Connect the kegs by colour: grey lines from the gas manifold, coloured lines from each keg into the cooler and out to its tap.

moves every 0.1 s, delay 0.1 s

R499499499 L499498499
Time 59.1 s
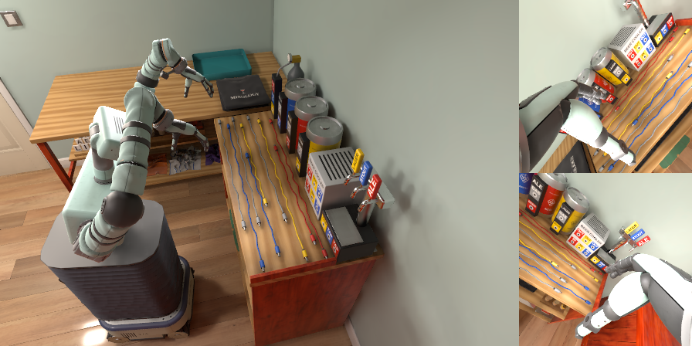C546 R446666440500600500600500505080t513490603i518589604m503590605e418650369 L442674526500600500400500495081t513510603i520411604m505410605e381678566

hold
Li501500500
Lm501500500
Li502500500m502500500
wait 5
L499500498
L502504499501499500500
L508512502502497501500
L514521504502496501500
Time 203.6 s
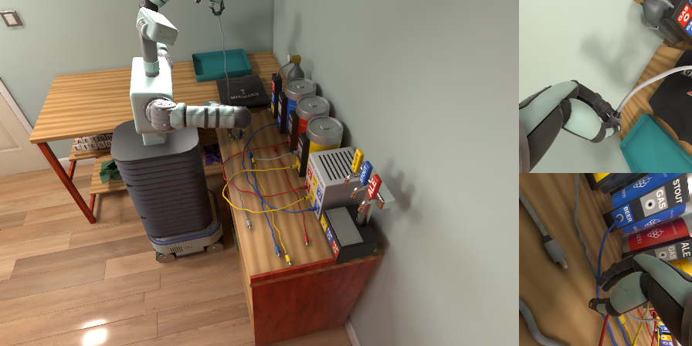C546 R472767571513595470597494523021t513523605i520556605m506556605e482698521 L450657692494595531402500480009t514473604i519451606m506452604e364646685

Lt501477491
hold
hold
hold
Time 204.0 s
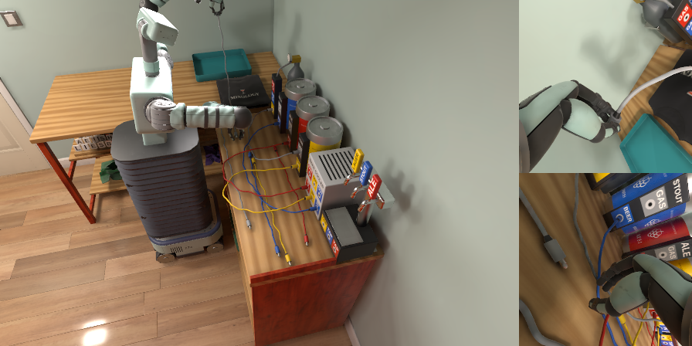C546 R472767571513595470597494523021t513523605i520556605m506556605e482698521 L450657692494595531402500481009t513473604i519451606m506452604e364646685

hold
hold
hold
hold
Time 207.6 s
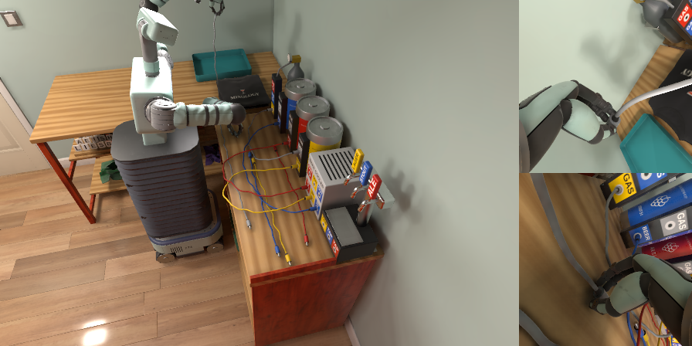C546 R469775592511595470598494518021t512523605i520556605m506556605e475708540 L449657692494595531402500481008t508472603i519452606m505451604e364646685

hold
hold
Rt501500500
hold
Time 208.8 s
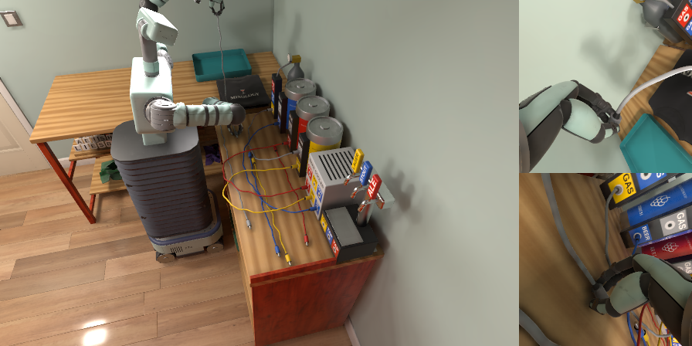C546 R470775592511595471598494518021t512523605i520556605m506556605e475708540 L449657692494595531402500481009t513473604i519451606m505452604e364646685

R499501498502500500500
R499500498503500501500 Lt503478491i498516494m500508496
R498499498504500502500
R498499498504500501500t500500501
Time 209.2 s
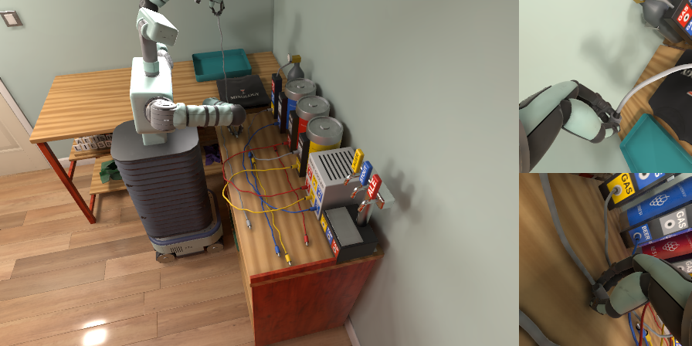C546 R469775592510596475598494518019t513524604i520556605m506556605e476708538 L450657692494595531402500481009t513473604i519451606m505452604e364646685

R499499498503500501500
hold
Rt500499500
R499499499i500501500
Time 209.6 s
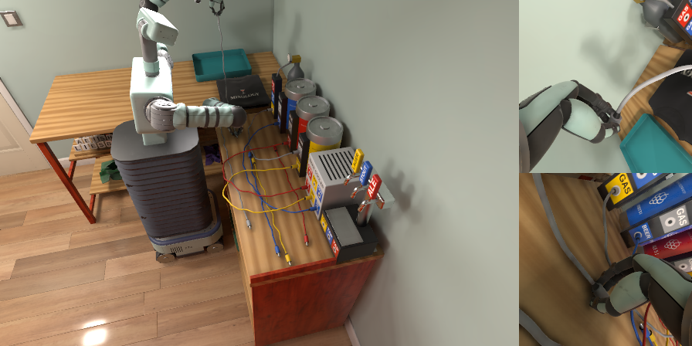C546 R469775592510597477598494518018t513524604i520555605m506556605e476708536 L449657692494595531402500480009t513473604i519451607m505452604e364646685

hold
Rt500498500 L499499498
L497503497t502478491m500508497
L497509495500501500500
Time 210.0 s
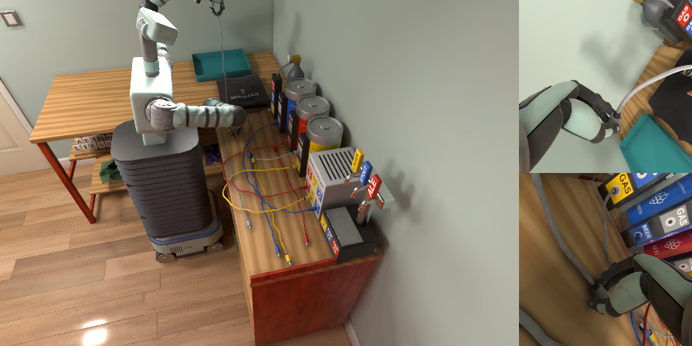C546 R469776592510597477598495518020t513523604i520555605m506556605e476708536 L449658692494595531402500480009t513473604i519451607m505452604e364647686

L498516491500503500500
Rt500499501 L500520485500505500500e507525518
L503520480500506500500t503480493i498515494e514528520
L506518476500507500500t503479492e516522516
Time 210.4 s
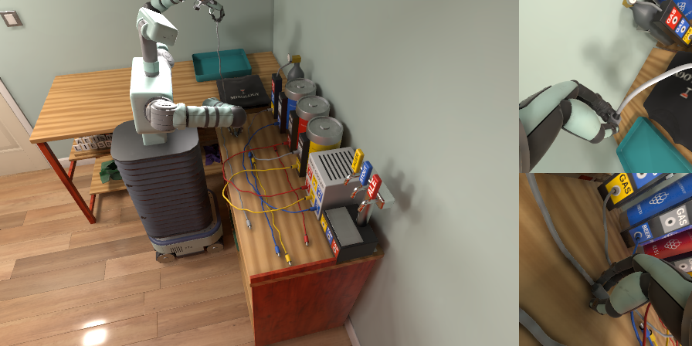C546 R469775592510597477598495518020t513523605i520556605m506556605e476709536 L450666687496595532401500487009t511473604i519451606m506451604e366656692

L508515472500508500500t504478491i498516493m498509495e517516512
Rt500499500 L509513468500509500500e518511508
L508511467500510500500e517507506
L506507470500509500500e514503504
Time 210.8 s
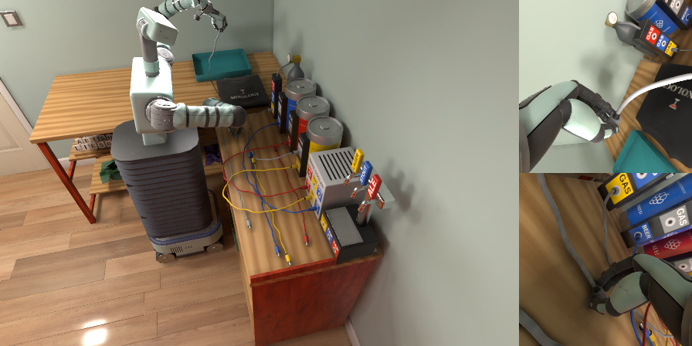C546 R469775592509597477598495518021t513523605i520556605m506556605e476708536 L454673674501595533400500501009t511473604i519451606m504452604e374661696

L503504478499506500500e510501502
L501501488499503500500e505501501
L500499495t504482494i499513495m500507497e502500500
Rt500499500 Lt503485495i499512495m501506497
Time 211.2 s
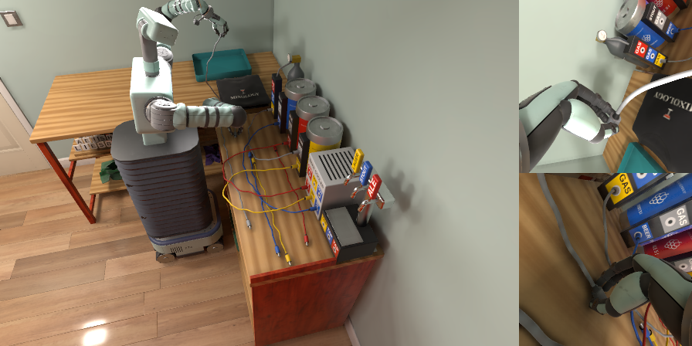C546 R469775592509597477598495518020t512523605i520556605m506556605e476708537 L455675668502595532400500506009t511473604i519451606m504452604e376661696

Rt500499500
Rt501500500 Lm500506497
Li498511496
Rm500499500
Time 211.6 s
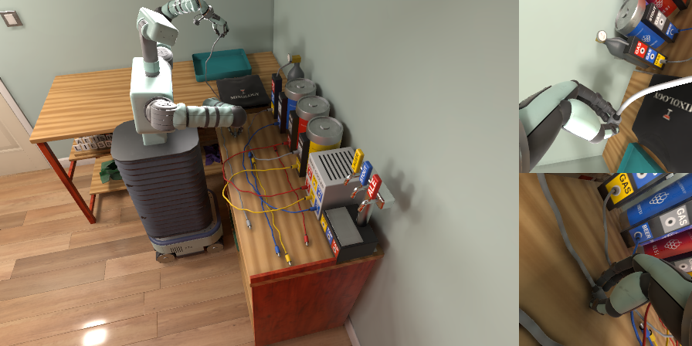C546 R469775592509597477598495518021t513523605i520556605m506556605e476708537 L455675668502595532400500506009t511473604i520452606m506451604e376661696

Rt500505500i500495500m500495500
R500499498m500495500
Rt500505500i500495500m500494500
R499499498t500500499i500499500m500494500
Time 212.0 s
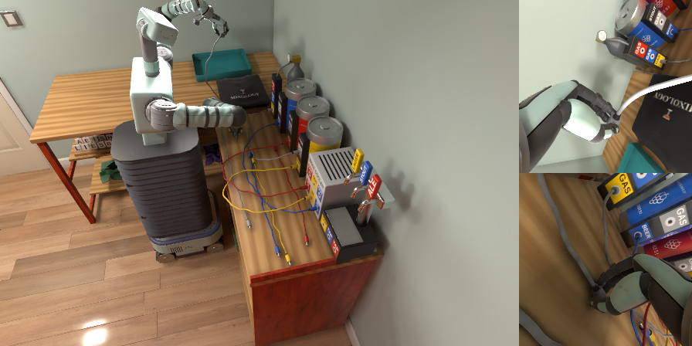C546 R469775592510597477598494518014t512525605i520552606m506551606e476708536 L455675668502595532400500506009t511473604i520452606m505451604e376661696

Rt500502499i499498499m500499499
Rt501512496i499494498m499496497 Lt505484495
R499497499t502522493i498490497m499493496
R499493499t503525490i498488496m499489495 L499499498
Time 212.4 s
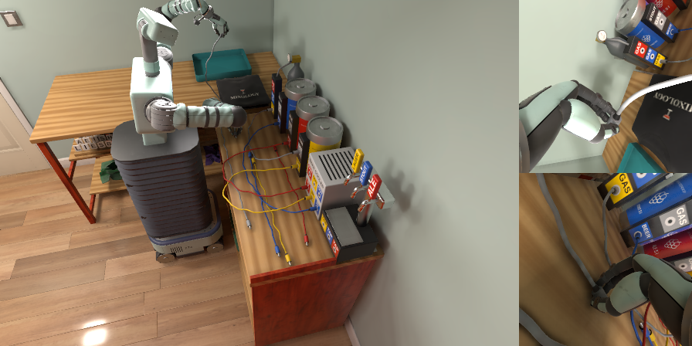C546 R469775592510597477598495518011t512527604i520551605m505550605e476708536 L455675668502595532400500506009t512474604i520452606m505451604e376661696

R499481499 L499501497
R499465499t503519493i498490496m499490495 L499503495
R500452499t502517494i499491497m499491496 L500505490
R500443498t502519493i499489496m499490495e506455500 L502508485500501500500
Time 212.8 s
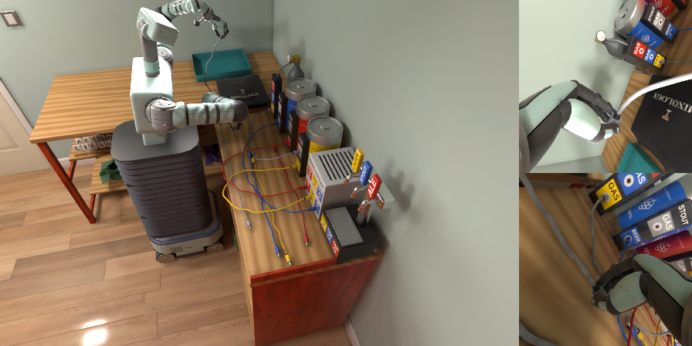C546 R469762592510597477598494518011t512528604i520551605m505550605e479697537 L455677666502595532400500506009t512474604i520451606m505451604e377661696

R500438497499497499500t503522492i498488496e505453495 L504510481500503500500
R499436497499492499500t503523491m500489495e502449491 L504512477500506500500
R499435497499486500500e501451483 L504512474500511500500
R499436496498480500500i498488495e502464475 L504512472500516500500
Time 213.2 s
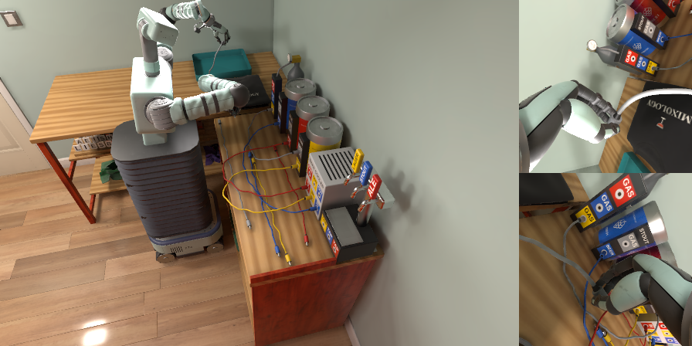C546 R469735591513597478595494530010t512528604i519551606m505550605e480675532 L457683657505595532401500516010t512474604i520451606m505452604e383663697

R500437495498477499500e504481470 L504513472500519499500
R501438495498475499500e504492470 L505513473500521499500t504483494
R501446496498474499500e505502472 L505512473500521500500t504480493i498513495m499508497
R500457496498474499500e505512478 L504513473500521500500t504478492i498514494m499509496
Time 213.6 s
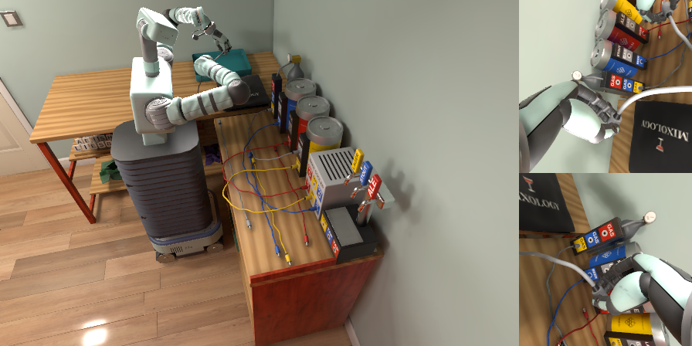C546 R470709590522596482578494563010t512528604i519551605m506550605e481670519 L459689645515594529411500545009t512473604i520452606m505452604e387666698

R501471496498474498500e506523481 L504513474500521500500t504481493i498513495m499508496
R502485496498475498500e506534485 L504513473500521500500t503484495i497511496m500506497
R502494495498475499500e505542487 L504513473500520500500t504484495
R501498495498474499500e503544489 L504513473500520500500
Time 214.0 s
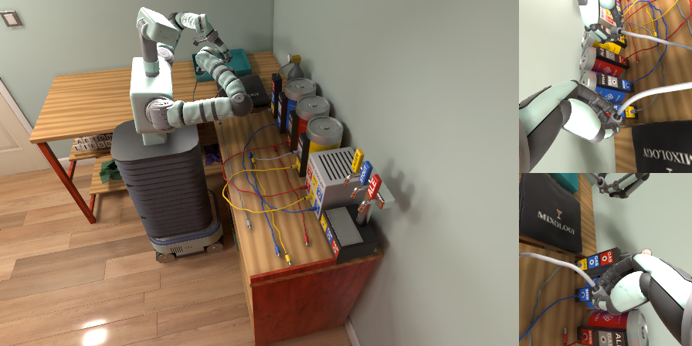C546 R471701588530595489547495588010t512528604i519551605m506550605e484682512 L462696634524594523430500571009t512473604i520452606m505451605e395671698

R501500496499475499500e500543492 L504512474500521500500
R501502496498475499500e498541493 L504512477500521500500
R505510497498474498500e494546495 L507519482500520500500e522529498
R510522499498474498500e489555496 L511529488500520499500t503483494i498512495m499507496
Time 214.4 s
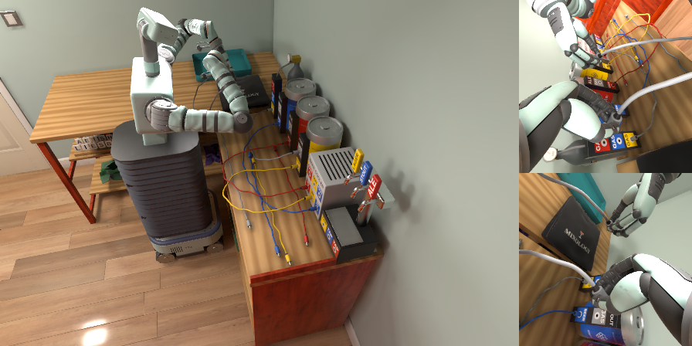C546 R473704588534594501505498600010t512528604i519551605m506550605e482701509 L465705623531594514459500591009t512473604i520451606m505451605e406681698

R519532502498476499500e484559499 L520539496500519499500t504481493i498513495m499508496
R530538505498478499500e480556502 L530545503500518500500t504478491i497514494m499509495
R536541507499483499500e479548505 L536547506500514500500t504477491i497514494
R538541508499490499500e479538508 L538548508501508499500
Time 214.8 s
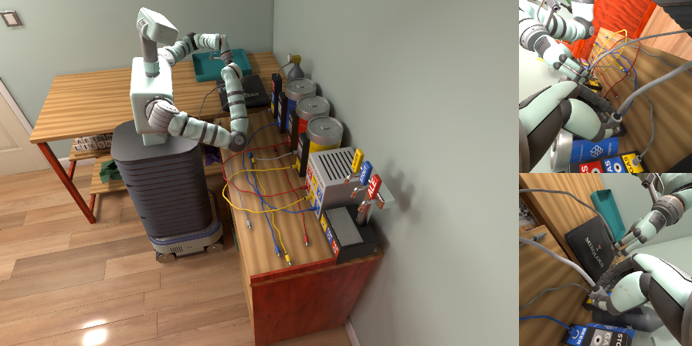C546 R485720590532594508477499597010t512528604i519551605m506550605e474725510 L477723624533594506481500598009t512473604i520452606m504452604e413700694

R538541508499495498500 L538547509501503499500i497515494
R537540508500499498500 L537547509
R536536508 L536541508
R535528508500500499500 L535532508
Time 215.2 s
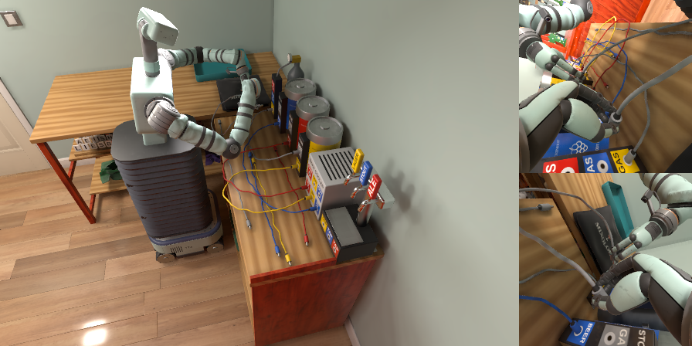C546 R502738594532594509473500596010t512528604i519551605m506550605e468735514 L494743627533594505484500599008t512473604i522452606m504452604e419714687

R527516506 L527519507
R515505503 L516506504
R506498501 L506499501
Lt505481492i496513494m501507497
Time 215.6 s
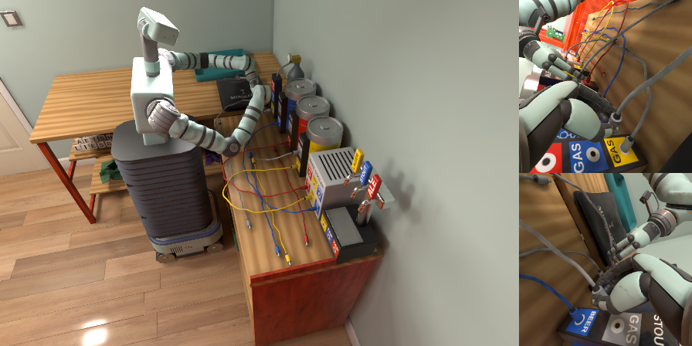C546 R510743595533594509473500596010t512528604i519551605m506550605e468734517 L503749629533594505484500599008t512473604i522452606m504452604e423717683

Lt504484494i496512495m501505498
hold
Rt502522491i499488496
L500498499
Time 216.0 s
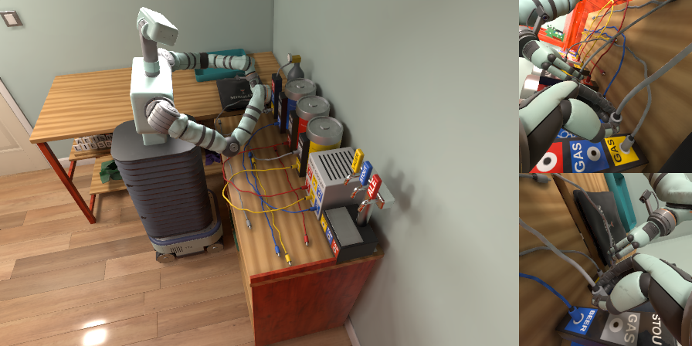C546 R510743595533594509473500596010t512528604i519551605m506550605e468734517 L503749629534594506483500599009t512473604i521452606m505452604e423717683

hold
L500497499
hold
hold
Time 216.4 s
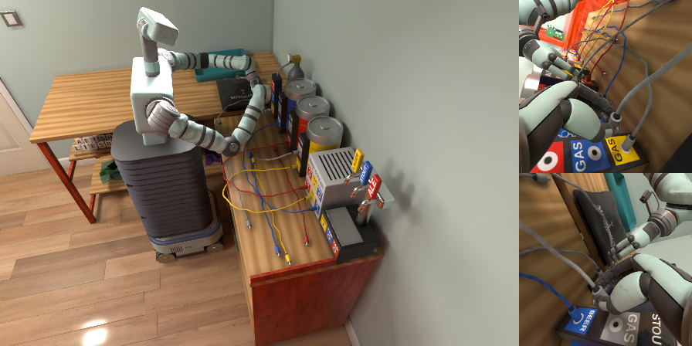C546 R510743595533594509473500596010t511528604i520551605m506551605e468734517 L503749629534594506483500599009t512473604i521452606m505452604e423717683

hold
L502498500501498495500
L505498500502496490500
L508498501503495487500
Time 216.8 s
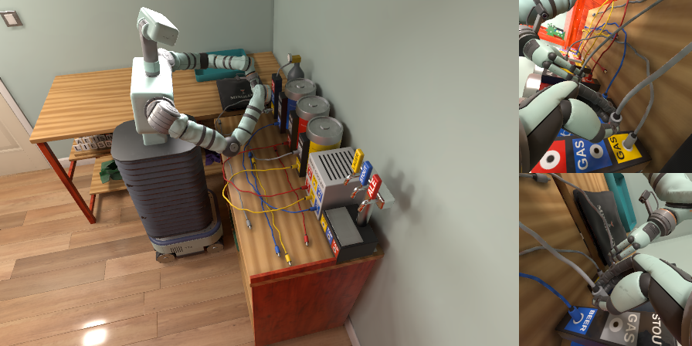C546 R510743595533594509473500596010t511528604i520551605m506551605e468734517 L505749630542590509480500598009t512473604i521452606m505452604e422719683

L511498501504494486500
L510498500504494486500t505483494i496513495
L507498500503495488500t505481493i496514494m500507497
Rt504522491m499488494 L503497499501497493500t505483494m500506498
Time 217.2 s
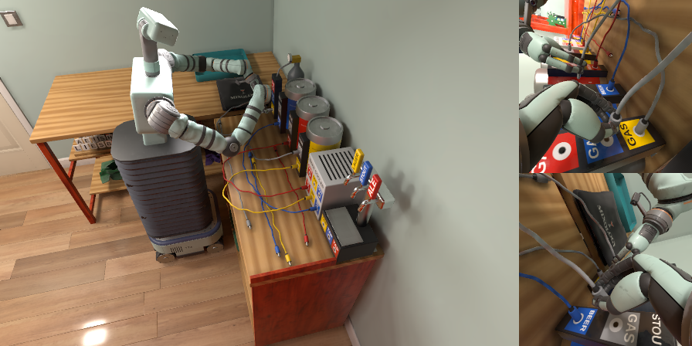C546 R510743595533594509473500596010t511528604i520551605m506551605e468734517 L510748631556581516472500596009t513473604i520451606m505452604e419723683

Lt504484495i498513495m499505498
Lm499504498
hold
hold
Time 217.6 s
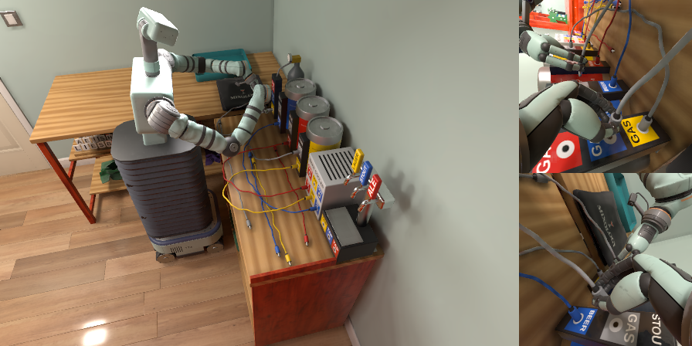C546 R510743595533594509473500596010t511528604i520551605m506551605e468734517 L510748630558580517471501596009t513473604i522452606m505452604e418724683

hold
L498499499
hold
L499499500
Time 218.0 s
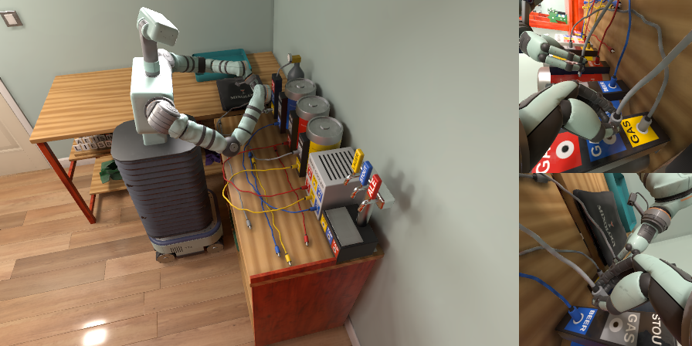C546 R510743595533594509473500596010t511528604i520551605m506551605e468734517 L510748630558580517471501596009t513473604i522452606m505452604e418724683

hold
Rt505522491
hold
R503498500500501502500 L500498499
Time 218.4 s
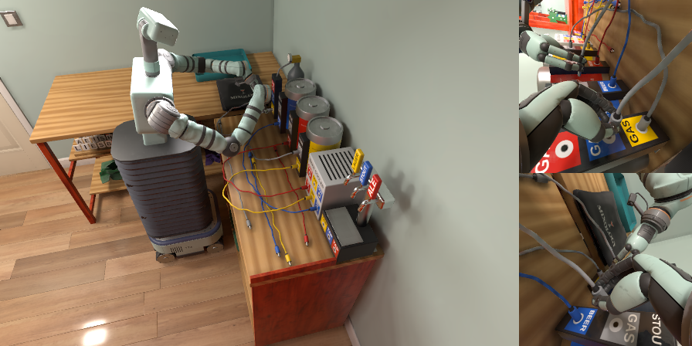C546 R511743595533594509473500596010t512528604i520551605m506550605e468734517 L510748631558580517471501596009t513473604i522452606m505452604e418724683

R509498502499504505500e504493511 L502497498501501500500i496513495
R514498504498505507500 L504497499
R516499504498505507500 L507498501
R514498503499504505500 L508498501
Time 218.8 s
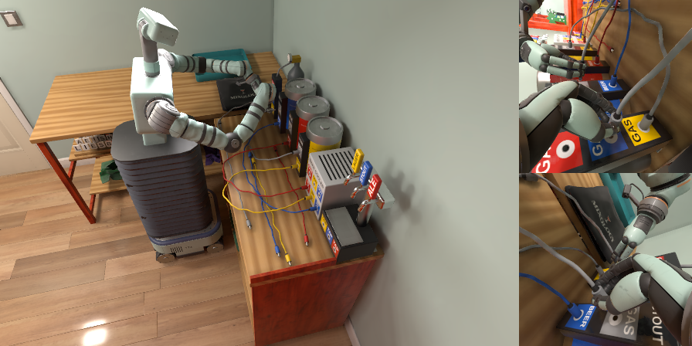C546 R517743597523597505480500598010t512528604i520551605m506550605e470730522 L512748631558580517472500596009t513473604i522452606m505452604e420723682

R511497502 L506498500500500499500
R508498501500501500500 L506498500
R506498500 L507498501t503482493i495514494
R507498500 L507498501t502480492i495516493m500504499
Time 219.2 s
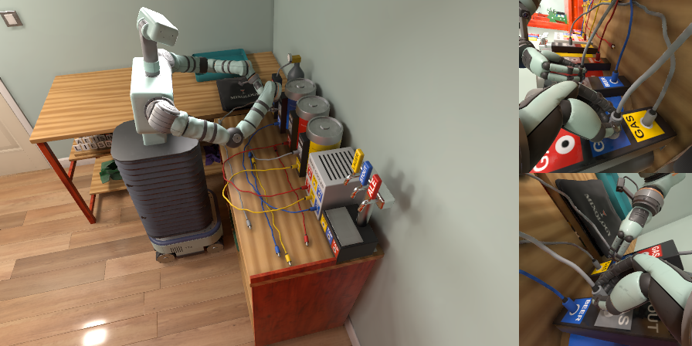C546 R520742598523597504481500598010t512528604i520551605m506550605e472726524 L514748631558579517472500596008t515473604i521451606m505453603e422723681

R508499501 Lt501478491
R507499501 Lt500477491m500505498
hold
L502500500
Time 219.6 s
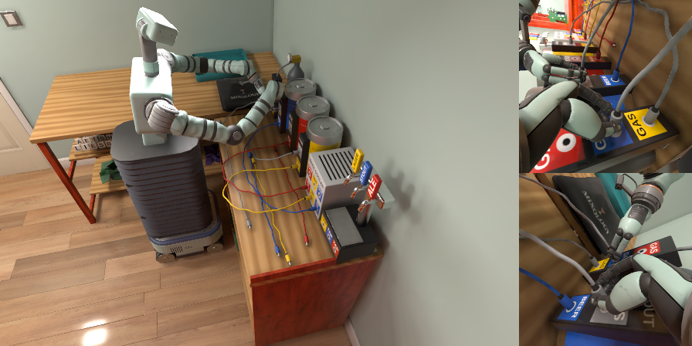C546 R522742599522597504481500598010t514528604i521551606m506550605e473725525 L515747631559579517472500596008t515473604i520451606m505453604e422723680

hold
hold
R501499498t501511497i499494498m499494498 L501500500t499488496i499509497m500502499
R500499498t499500500i500499500m500499500 L500500500t499500500i500501500m500501500
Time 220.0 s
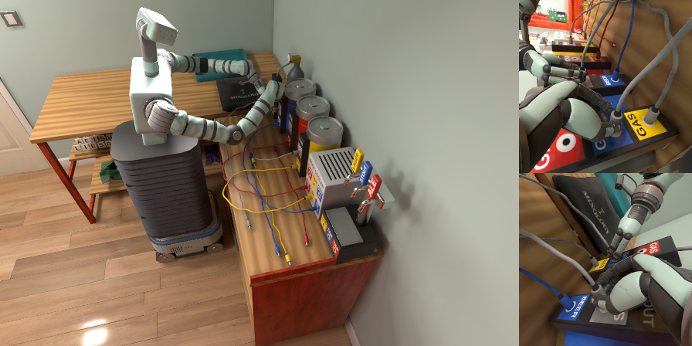C546 R522742599523597504481500598011t514527604i521552606m506551605e472725525 L515748631559579517472500596009t515473604i520450607m505453604e422723680

R499500498t500499500i500501500m500501500 Lt500501500i500499500m500499500
Rt500499500i500502500m500502500 L499500499500500501500t500501500i499499500m500498500
R497499498500498499500t500499500i500502500 L496499499500502502500t500501500i499498500m500497500
R494499497500496498500t500498500i500502500m500502500 L494499499501504504500t500502499i499497499m500497500
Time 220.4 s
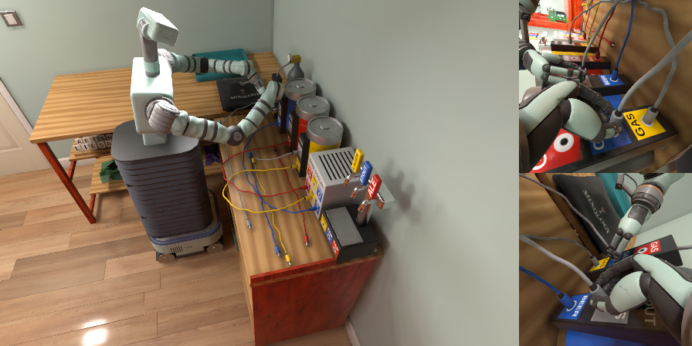C546 R522743598523597504480500598015t514525605i521553606m506553606e472725525 L515748632557580516474500596013t515475604i520449607m505451604e422723681

R491499496499493496500 L492500499501507508500t500503499m500497500
R490500496499490494500t500499500 L491501499501511511500t500502500i500497500
R490501496499489493500t499500500i499501500 L490502499501513513500t499500501i500496500m500498501
R490501496499489494500i499500500 L491501499501512513500i500498500m500498501
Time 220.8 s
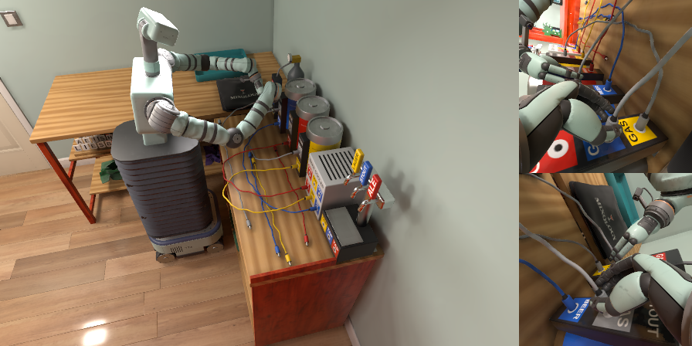C546 R518743597530595507467504594018t514524605i521555606m506554606e471728523 L511750631546588510489495599018t515478604i519445606m505448604e425718681

R492500497500490495500 L494500498501510511500t499498500
R495500498500492496500m499500500 L496499498501508508500
R497499498 L497499499501504505500t499499500i501501500m500499501
R498499499500499499500
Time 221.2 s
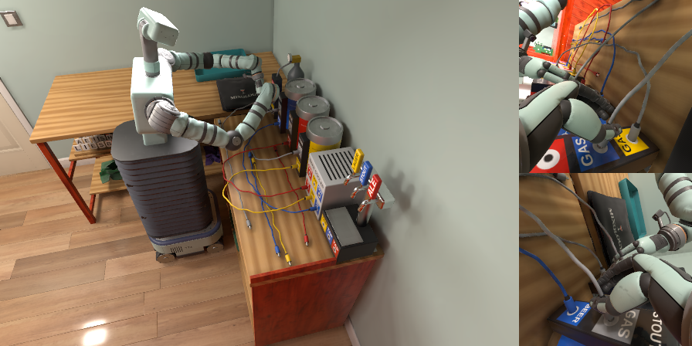C546 R517744597535593510457507590018t513524605i520555606m505554606e471729521 L509750631536593506501493600018t514476604i519444606m505447605e430715679

Lt499500500i501501499m500499500
R499498499 Lm500499500
hold
hold
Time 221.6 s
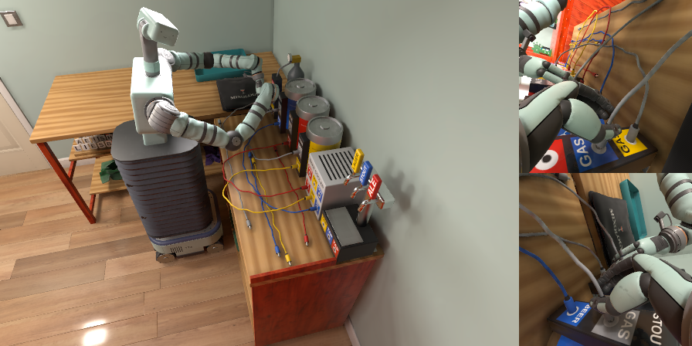C546 R516744597535593510457507590018t513524605i520555606m505554606e471729521 L509750631536593506501493600018t513476604i520445605m505446605e430715679

Rt500506500i500494500m500494500 L500498499t499495500i500504500m500505500
R499499500 L500498500
Rt500506500i500493500m500494500 Lt500495500i500504500m500505500
Rt500505499i500493499m500494499 Lt500495500i500504500m500505500
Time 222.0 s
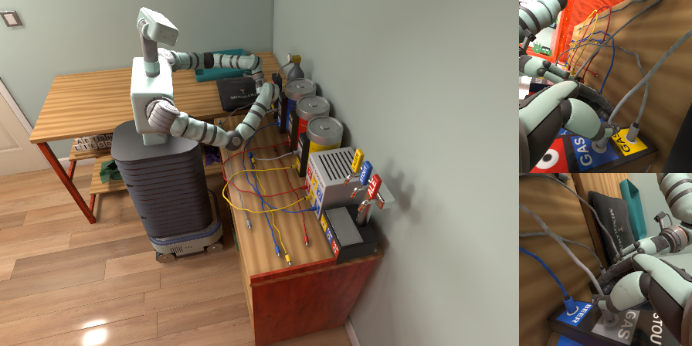C546 R517744597535593510457507590006t513530605i520548606m505548606e471729522 L509750631536593506501493600008t513471604i520450605m505451605e430715679

R499498499t500505499i500493499m500494499 Lt500496500i500504500m500505500
Rt499500500i500493499m500494500 Lt500496500i500505500m500505500
Ri499493499m500500499 Lt500500499i500505500m500500499
Ri499493498m500501499 Lt500500499i499506500
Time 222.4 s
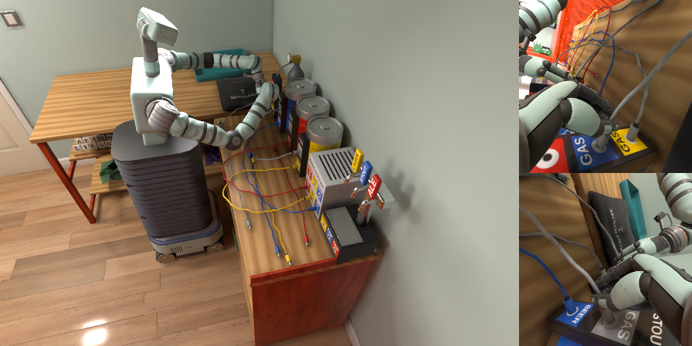C546 R516744597535593510457507590004t513527605i521544606m505545606e471729522 L509750631536593506501493600005t513471605i521454606m505453605e430715679

Rt501516495i497492497m499493496 L500499499i499506499m500499499
R501498499t503528488i495488494m499486493 Lt500499500i499507498
R503498499t505538480i494484492m498483491 L503498500t501493498i499505498m500502499
R506497500i495483491 L507497501t501485495i497508497m499506497
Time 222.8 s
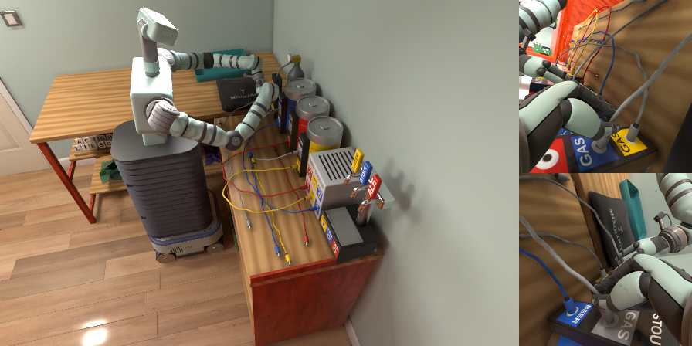C546 R517744597535593510457507590001t512529605i519542605m505543605e471729522 L510750631536593506501493600003t514471604i521456606m505453604e430715678

R509498502m499483490 L510497501t501481493i496510496m499508497
R510499502 L513498501t501480492i496511495m499509496
R510499502 L512499502t501478490i497513494m499510495
R510500502 L511500503t501475488i496516493m499512494
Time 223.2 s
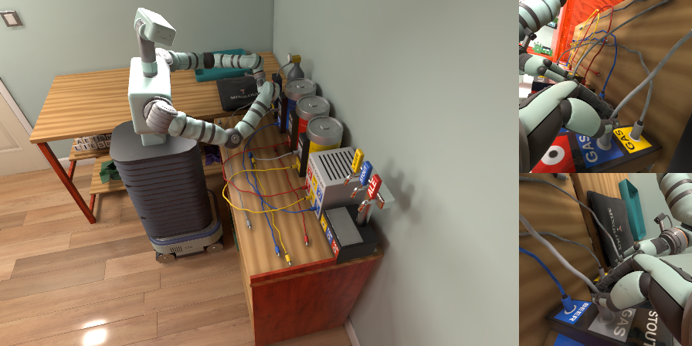C546 R517742597535593510457507590001t513530605i520542605m506544606e472727523 L511749631536593506501493600000t516467604i522457606m505453605e433714676

R510500502 L511499504t501473485i495517492m499514492
R510500500 L510499505t501471483i492516492m499516491
L510500505i492518491
R511502499 L510501505
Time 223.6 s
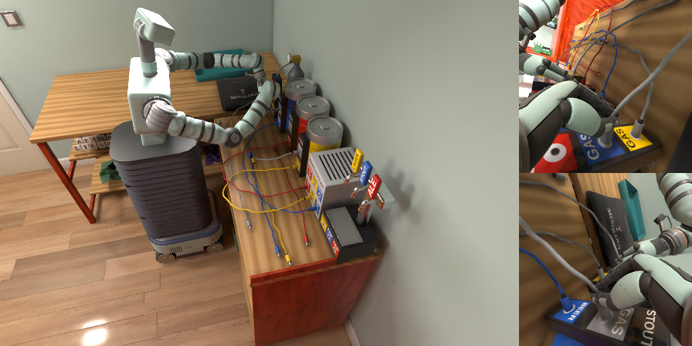C546 R518742597535593510457507590001t513530605i520542605m506544606e472727523 L512749632536593506501493600000t516466603i521456606m507452605e433714676

L509501503t501471483
R511503500 L509501502
R511503501 L509501501
R510501501 L508500500
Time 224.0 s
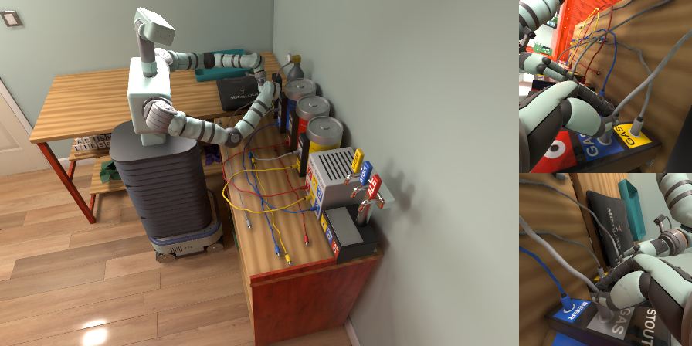C546 R518743597535593510457507590000t513530605i520542605m505545606e472726524 L512749632536593506501493600000t517466603i522456606m508452605e433714676

R507500501 L503500499
R505501500 L498500498
R504501499 L497500498500500500500
R503500499 L498499499t501474485i493518491
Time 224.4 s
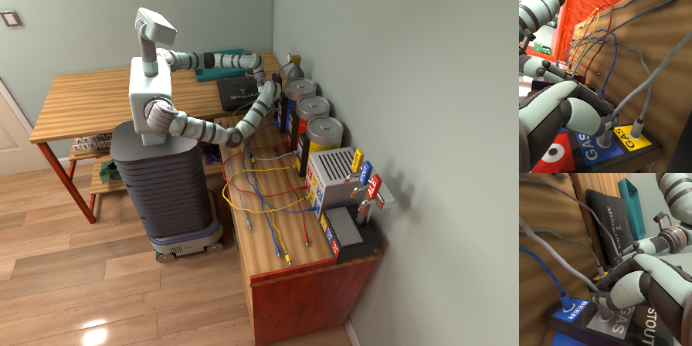C546 R518743598535593510457506590000t513530605i520542605m505545606e472727523 L511749631536593506501493600000t516463602i521457606m507455604e432714677

L499498500m497514492
L501498500t500479489i495515493m497511494
Lt499483492i495513494m498509495
Lt500482492i496514494m500510495
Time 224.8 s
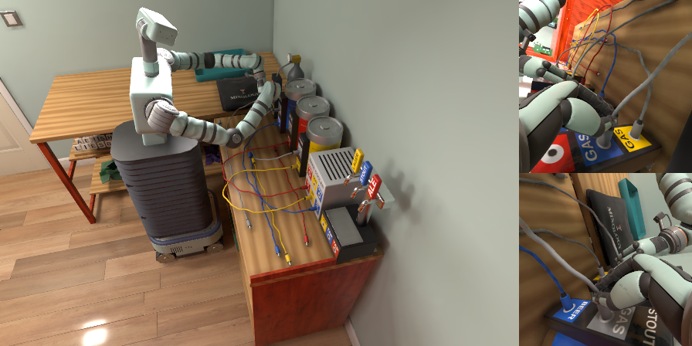C546 R518743598535593510457507590000t513530605i520542605m505544606e472727523 L511749631536593506501493600000t516464602i521457606m504455604e432714677

Lt501479489i495516493m501512494
Lt501476487i494517492m499513493
R503499499 Lt501475485i494518491m497513492
R500499498t503526488i497490495m499488493 Lt499483491i496511495m499508495
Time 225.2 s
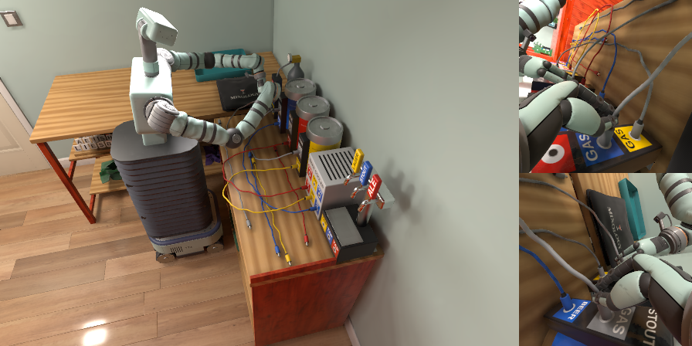C546 R518743598535593510457507590000t513530605i520542605m505544606e472727523 L511749631536593506501493600000t516464603i520457606m505455605e432714677

R497499497t501508496i499503499m500501497 Lt498499499i499497499m500497499
R497498498t500494500i500512500m501510500 Lt497512502i499489500m499490501
R496495498t500491500i500513500m501511500 L499497500t496515502i499487499m499489501
R491487497t500490501i501511500m501510501 L495492498t495514501i499489499m499491501
